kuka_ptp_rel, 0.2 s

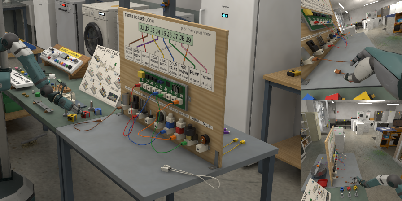R joints -49 58 88 -29 66, 517 589 71, -3 82 -58, 100 4 2, 19, tips 15 23 124, 15 70 125, 7 44 74. Torso joints 668. Base. Camera 2988 304 995, -91 26 -33, 27 96 -1

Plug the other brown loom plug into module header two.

PTP_REL {A1 -0.61, A2 3.18, A3 -4.92, A4 1.44, A5 0.49}
GRIP(18.7)
